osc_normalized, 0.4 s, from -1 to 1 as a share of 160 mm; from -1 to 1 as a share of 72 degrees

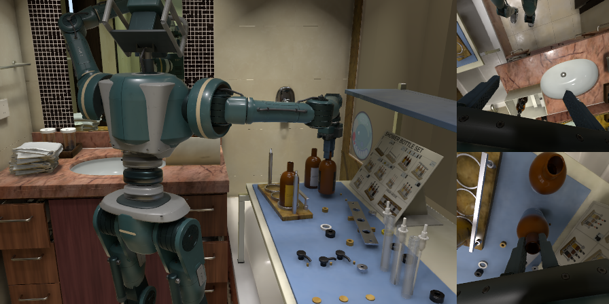R 512 -479 1036, 0 0 -100, 94 -33 0, 22. L 347 231 1414, 0 0 -100, 0 100 0, 110. Base. Camera -946 -744 1462, 87 42 -28, 43 -90 0

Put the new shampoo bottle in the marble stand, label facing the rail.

[-0.153, 0.380, 0.325, 0.003, -0.004, -0.291, 0.71, 0.000, 0.000, 0.000, 0.000, 0.000, 0.000, -1.00, 0.000, 0.000, 0.000]
